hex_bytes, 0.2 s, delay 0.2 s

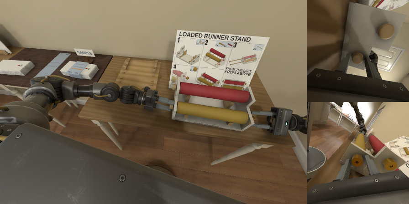R 443 474 251, -97 15 19, 3 -72 70, 43. L 80 475 322, 97 14 -21, 14 -99 -1, 43. Base. Camera 526, 0 81 59, 100 0 0

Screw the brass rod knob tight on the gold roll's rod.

8047FB8027F9801752C4F8038038037F07FA764C5E800800800
